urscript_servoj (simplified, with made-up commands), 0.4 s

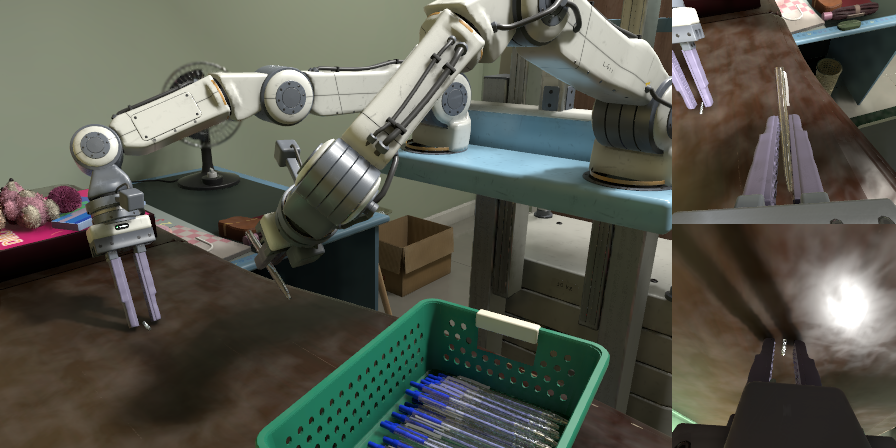R joints 13 79 29 27 76 76, 893 -220 15, 5 44 -90, -99 12 0, 19. L joints -9 57 74 57 70 57, 767 -85 103, -19 -77 -61, -98 20 5, 10. Torso joints 611. Camera 1161 473 387, -64 -69 -33, -73 69 -2
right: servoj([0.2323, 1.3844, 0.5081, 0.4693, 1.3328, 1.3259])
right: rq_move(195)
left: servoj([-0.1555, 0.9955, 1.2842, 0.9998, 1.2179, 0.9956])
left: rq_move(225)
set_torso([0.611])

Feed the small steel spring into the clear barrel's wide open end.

right: servoj([0.2317, 1.3815, 0.5124, 0.4677, 1.3306, 1.3263])
right: rq_move(255)
left: servoj([-0.1556, 0.9954, 1.2832, 0.9991, 1.2189, 0.9975])
left: rq_move(233)
